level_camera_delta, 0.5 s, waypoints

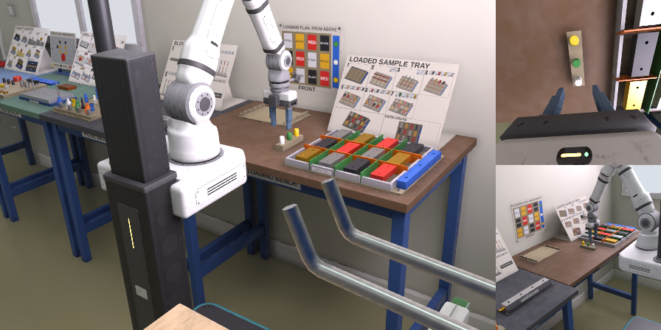R 81 578 1683, 0 100 -1, 77 -1 -64, 54. Base. Camera 673, -2 40 92, 100 6 0

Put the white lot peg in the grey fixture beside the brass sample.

R500511501501500500500 B500500500
